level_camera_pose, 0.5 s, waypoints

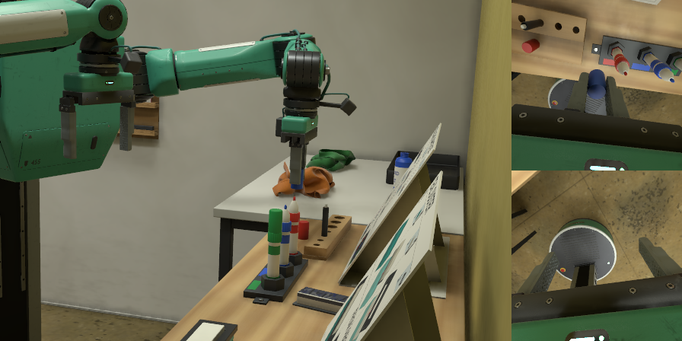R -249 197 1196, 0 100 0, -59 0 -81, 110. L 93 277 1419, 0 100 1, -29 1 -96, 23. Base. Camera 453, 1 19 98, 100 -4 0
R438549549500600500441500419110 L523569605500600501471501404023 B500500500

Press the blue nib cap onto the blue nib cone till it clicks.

L517566579500600501471501404014
